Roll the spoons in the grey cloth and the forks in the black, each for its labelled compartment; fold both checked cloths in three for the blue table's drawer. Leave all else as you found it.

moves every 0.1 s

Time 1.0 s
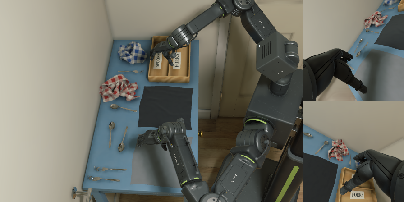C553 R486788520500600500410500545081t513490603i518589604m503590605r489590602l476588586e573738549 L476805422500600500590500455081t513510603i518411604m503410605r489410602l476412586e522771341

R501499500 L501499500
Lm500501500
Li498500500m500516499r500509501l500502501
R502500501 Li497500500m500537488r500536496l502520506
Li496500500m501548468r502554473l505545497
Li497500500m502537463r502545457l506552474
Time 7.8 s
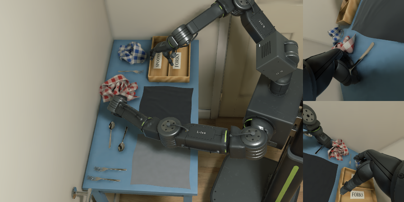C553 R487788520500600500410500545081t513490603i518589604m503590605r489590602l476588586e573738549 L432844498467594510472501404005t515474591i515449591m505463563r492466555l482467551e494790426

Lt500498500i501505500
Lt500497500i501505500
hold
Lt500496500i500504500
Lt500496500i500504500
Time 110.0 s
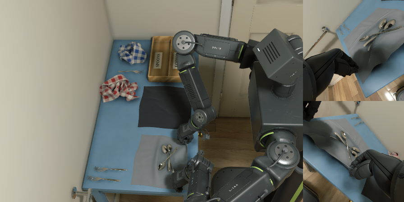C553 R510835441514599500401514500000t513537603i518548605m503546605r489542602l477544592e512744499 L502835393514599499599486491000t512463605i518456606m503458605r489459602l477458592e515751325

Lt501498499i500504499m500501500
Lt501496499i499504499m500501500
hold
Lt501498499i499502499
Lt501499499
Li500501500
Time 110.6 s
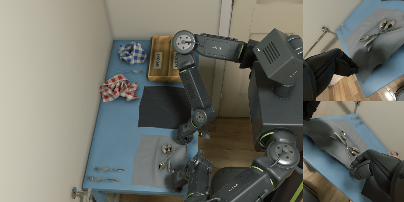C553 R510835441514599500401514500000t513537603i518548605m503546605r489542602l477544592e512743499 L502835393514599499599486491000t511464605i518458605m503458605r489458603l477457592e515751325

R501500501 L501500501
Lt501496499i501500500
hold
R501500501 L501500501
Lt501498499
Lt500498499
hold
hold
hold
Lt501497499
hold
hold
hold
Lt500497499
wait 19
Lt500498499
hold
hold
Lt500497499m500501500
Lt500496499
hold
Lt500497499
Lt500498499
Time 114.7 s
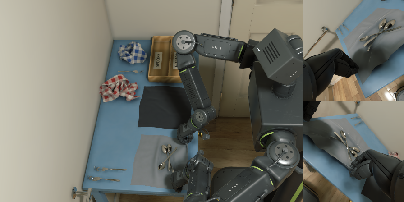C553 R510835441514599500401514500000t513537603i518548605m503546605r489542602l477544592e512744500 L502836393514599499599486491000t511464604i519458605m503459605r489458603l477457592e515751326

hold
hold
Lt500497499
hold
hold
hold
hold
hold
hold
hold
hold
hold
Lt501496499
hold
hold
Lt500497499
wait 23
L501499501500500501500t500498499
L501500501500500502500t500499499i500499500m500499500r500499500l500499500
L502500501500500503500t500505500i501494501m500494500r500495500l500496500
L503501501500500504500t500503500i500495501m500496500r500497500
L503501501500500506500t500508500i501491500m500492500r500494500l500494500e498505504
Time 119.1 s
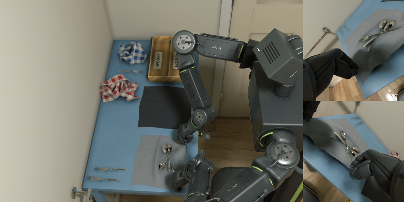C553 R510835441514599500401514500000t513537603i518548605m503546605r489542602l477544592e512744500 L502836393511599499599489491000t511467604i519457606m503455605r489455602l477454592e515752326

L503502501500500507500t501503500i500492501m500498500r500498500l500497500
L504502501501500507500t501507500i500491499m500493500r500493500l500495500
L504502501501500507500t501502500i499496499m500497500r500496500
L504502501501500507500t500507500i499493499m500492500r500493500l500492500
L503503501501500506500t500503500i499497500m500497500r500496500l500495500
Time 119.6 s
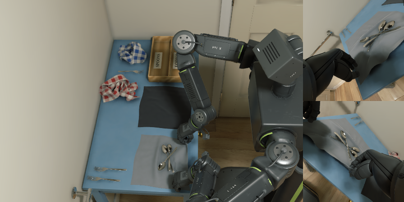C553 R510835441514599500401514500000t513537603i518548605m503546605r489542602l477544592e512744500 L502837394501600500600499491014t512474604i518447605m503448605r489448602l477447592e515755327

L503503501500500505500t500506501i500494500m500493500r500493500l500493500
L502504501i500496500l500495500
L502505500500500502500
L501506500
L501508500
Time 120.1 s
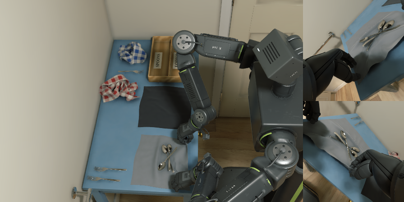C553 R510835441514599500401514500000t513537603i518548605m503546605r489542602l477544592e512744500 L503839394497600500600503491026t512479605i518441605m503441605r489441602l477439592e515758327

L501508500
L501508501
L501506501
L501504500t501501500
hold
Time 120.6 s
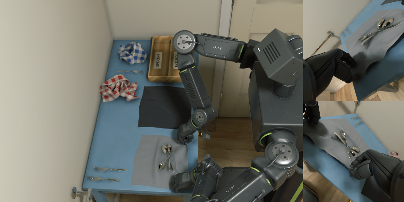C553 R510835441514599500401514500000t513537603i518548605m503546605r489542602l477544592e512744500 L503841394497600500600503491025t511479604i518441605m503441605r489441602l477439592e515760328

hold
Lt502502500
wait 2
Lt501499500i500501500m500501500r500504500l500504500
Lt502493499i500504499m500502499r500505500l500505500
Lt502487498i500507499m500503499
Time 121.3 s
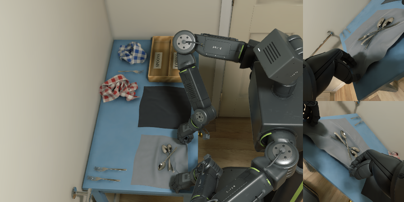C553 R510835441514599500401514500000t513537603i518548605m503546605r489542602l477544592e512744500 L503841394497600500600503491025t512479604i518442605m503442605r489444602l477442592e515760327

Lt502486497i499507498m500503499
Lm500503500r500502500l500502500
Lt501493498i500504499m500503500r500503500l500503500
Lm500503500
Ll500502500
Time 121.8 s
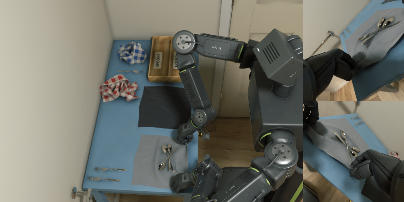C553 R510835441514599500401514500000t513537603i518548605m503546605r489542602l477544592e512744500 L503842394496600500600504491003t514464601i518450603m503447603r489448602l477446592e515760328

Lt500499500i500502500m500502500r500502500l500502500
Lr500502500l500502500
Lt500498500i500502500m500502501l500502500
Li500502500r500502500
Lt500497500i500503500l500501500
Lt500497499m500502500r500502500l500502500
Lt500496499i500504499r500502500l500502500
Lm500502500l500502500
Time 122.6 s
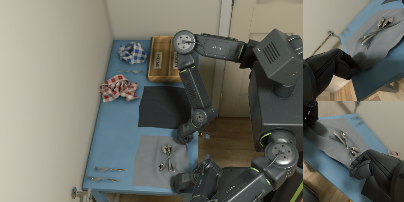C553 R510835441514599500401514500000t513537603i518548605m503546605r489542602l477544592e512744500 L503842394496600500600504491000t514463601i518452604m503451604r489453602l477451592e515760327

Lr500502500
Lt500495498i499505499m500502500l500501500
Ll500501500
Ll500501500
Lt500494498i500506498r500501500l500501500
Lm500501500l500501500
Ll500501500
hold
Lr500501500
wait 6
L501500500500500498500
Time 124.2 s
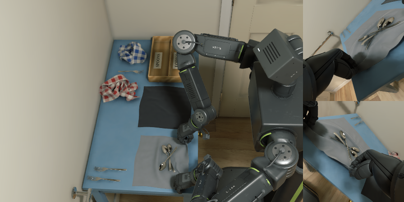C553 R510835441514599500401514500000t513537603i518548605m503546605r489542602l477544592e512744500 L503841394496600501600504491000t514463602i518452604m503454604r489456602l477454592e515760327

L500498500499500496500
L499494500499500494500
L497490500499500492500l500501500
L497487500499500491500
L497486501499500490500
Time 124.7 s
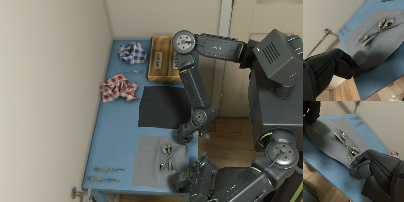C553 R510835441514599500401514500000t513537603i518548605m503546605r489542602l477544592e512744500 L502839394506600499599494491000t514463602i518452604m503454604r489456602l476454592e515756327

L498489501499500492500
L498491501499500493500
hold
hold
hold
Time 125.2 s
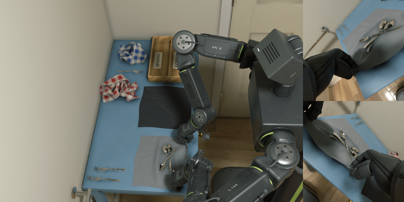C553 R510835441514599500401514500000t513537603i518548605m503546605r489542602l477544592e512744500 L501836394514599498599486491000t514463602i518452604m503454604r489456602l476455592e515752326

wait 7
R500498501500500498500 L500497500500500499500
R497496503500500497500 L498495500500500497500
R493493505500501495500 L495492501500500495500
R490490506500501493500e506491514 L493490501499500493500
R487489507500502490500e508494520 L491489501499500491500
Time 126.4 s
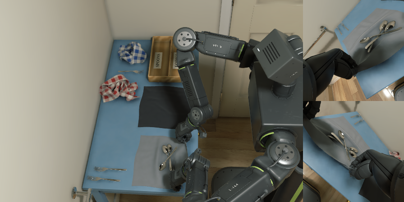C553 R508834442519598500402519501000t513537603i518548605m503546605r489542602l477544592e513741502 L500834394519598498598481491000t514463602i518452604m503454604r489456602l476455592e515749326

R485488508499502489500 L489488501499500489500e500490501
R485490508499502489500e507494515 L488489502499500489500e500493501
R485492507499502490500e505496510 L488491502499500489500e499496503
R486496506500502490500e504503509 L489496502499500490500
R485498505500502490500e502506506 L489498502499500491500
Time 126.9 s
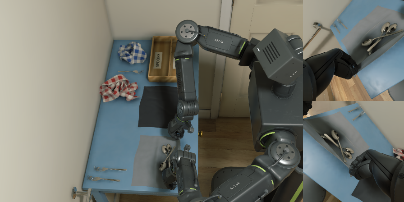C553 R502830445534594499406534503000t513537603i518548605m503546605r489542602l477544592e516739508 L496830394534594497594466491000t514463602i518452604m503454604r489456602l476455592e514746327

R486501505500502491500 L488500501499500491500t500493498
R486502505499503491500 L487501501499500491500
R486502505499503491500 L487502502499500491500i499507498m500501500
R486502504499503491500 L487502502499500491500t500493497r500501500
R487503504499502492500 L487503501499500492500m500502500l500501500
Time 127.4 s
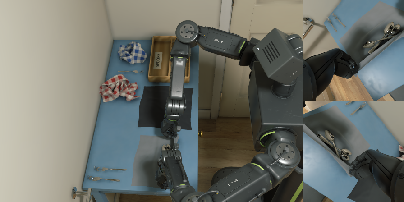C553 R496830447547588496412547506000t513537603i518548605m503546605r489542602l477544592e516741509 L490831395547588496588453492000t514463602i517452605m503454604r489456603l476455592e512745331

R487504504500501492500 L488503501499500492500i500508498
R488504504500501493500 L489504500499500492500t501492497
R488505503500501493500 L489505501499499492500r500501500
R488506503499500493500 L489506500499499493500t500491496i499508497l500501500
R488507503499500493500 L489507500499500493500m500501499
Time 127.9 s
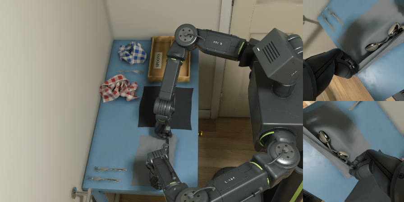C553 R491832447557582495418557507000t513537603i518548605m503546605r489542602l477544592e515745507 L485832396557582495582443493000t514463603i518452605m503456604r489457603l476456592e509747335

R489508503499500493500 L490508500499500494500
R491508503500500494500 L492508500500500494500i500508497
R493506503500500495500 L494506500500500496500
R495505502 L496505499499500497500
hold
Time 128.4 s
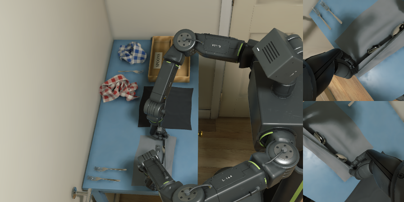C553 R487835448564577494423564506000t513537603i518548605m503546605r489542602l477544592e514749505 L482835396564577495577436493000t514464603i518453605m503456603r489458602l476456592e507751339

hold
hold
L501500499500500500500
hold
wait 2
R501500502t501508497m501498499 Lt500492497i499507498m501500501
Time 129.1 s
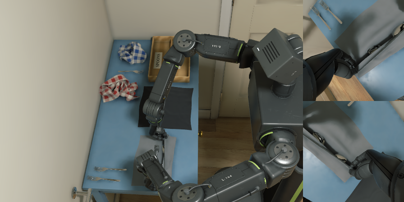C553 R486835448564577494423564506000t513537603i518548605m503546605r489542602l477544592e514749505 L481835396564577495576436493000t514464603i518453605m503456603r489458602l476456592e507751339

Rt500502500i500496499m501500500r500504500l500504500 L501501499t499498499i499503499m500498501r500497500l500496500
R500501502t500494501i500501500m500503500r500507500l500505500 L500502499499500501500t499505501i499499500m500495502r500494500l501495500
R499502501501500501500t500492502i500502500m500504500r500507500l500507500 L499502499500500502500t498508502i500497500m500494501r500492500l500491500
R499503501501500502500t500489501i500505500m500506500r500508500l501505499 L498503499500500502500t498511502i500494500m500494501r500493500
R498503500t500494501i500503500m500503500r500504500l500505500 L498503500500500503500t499506501i500496500m500497500l500495500
